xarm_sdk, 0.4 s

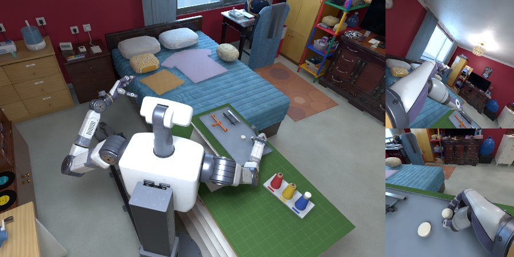R 728 -416 18, 48 42 -77, 66 -75 0, 19, tips 16 23 125, 15 69 125, 7 44 74, -10 40 66, -22 39 59. L 523 319 464, 47 -87 -16, -83 -37 -42, 96, tips 15 12 123, 21 -106 124, 4 -106 125, -13 -107 122, -28 -104 102. Base. Camera -508 -208 1276, 69 13 -71, 21 -98 3
right.set_servo_cartesian([728.1, -416.3, 18.5, 179.9, -39.7, 41.7])
right.set_gripper_position(165)
right.move_thumb(15.5, 22.6, 124.8)
right.move_index(15.1, 68.8, 125.4)
right.move_middle(6.6, 43.6, 73.9)
right.move_ring(-9.9, 40.5, 66.2)
right.move_little(-21.7, 38.6, 59.2)
left.set_servo_cartesian([522.8, 318.9, 464.0, -111.2, -63.0, -132.2])
left.set_gripper_position(850)
left.move_thumb(15.0, 12.0, 123.1)
left.move_index(21.1, -105.6, 124.2)
left.move_middle(4.0, -106.2, 125.3)
left.move_ring(-12.6, -106.9, 121.5)
left.move_little(-28.1, -104.4, 102.2)
base.move(0.0, 0.0, 0.0)

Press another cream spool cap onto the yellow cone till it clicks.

right.set_servo_cartesian([728.3, -416.5, 18.0, 179.9, -39.6, 41.7])
right.set_gripper_position(6)
right.move_thumb(15.6, 38.4, 121.1)
right.move_index(17.0, 53.8, 121.8)
right.move_middle(6.6, 43.6, 70.9)
right.move_ring(-9.9, 40.5, 63.2)
right.move_little(-20.7, 39.6, 57.2)
left.set_servo_cartesian([523.2, 318.6, 464.0, -111.3, -63.0, -132.2])
base.move(0.1, 0.1, 0.0)
